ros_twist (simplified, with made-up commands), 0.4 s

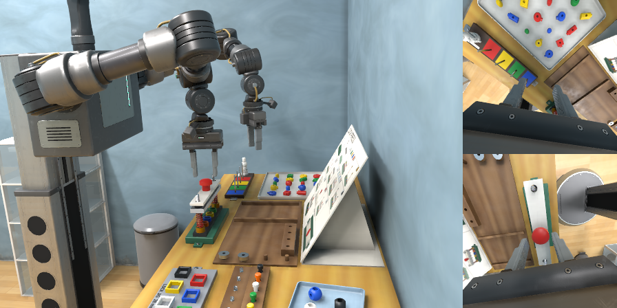R 384 -14 167, 0 0 -100, -100 -8 0, 46. L 493 278 182, 0 0 -100, 49 -87 0, 54. Base. Camera 687 -1191 502, -18 96 -23, 98 17 -6

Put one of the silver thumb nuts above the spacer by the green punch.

right_twist: {linear: {x: 0.079, y: -0.105, z: -0.029}, angular: {x: 0.00, y: 0.00, z: 0.47}}
right_gripper: {position: 0.043}
left_twist: {linear: {x: 0.000, y: 0.000, z: 0.000}, angular: {x: 0.00, y: 0.00, z: 0.00}}
left_gripper: {position: 0.054}
cmd_vel: {linear: {x: 0.000, y: 0.000}, angular: {z: 0.000}}
